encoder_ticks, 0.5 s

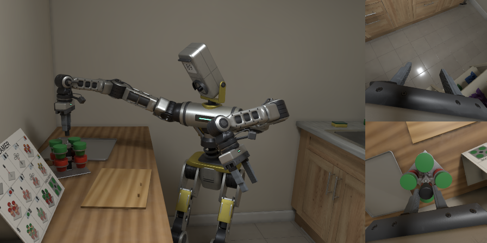R joints -43 121 44 52 -70 100 -126, 440 -559 214, 0 0 -100, 93 36 0, 32. L joints 116 25 -119 68 -94 99 114, 572 299 179, 11 58 -81, 98 -19 0, 72. Torso joints 363. Base. Camera 1516 439 607, -90 -36 -24, -38 92 4
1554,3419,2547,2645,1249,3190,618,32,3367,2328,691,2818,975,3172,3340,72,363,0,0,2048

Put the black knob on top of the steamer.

1548,3403,2539,2672,1247,3167,629,0,3367,2328,691,2818,975,3172,3340,72,363,0,0,2048
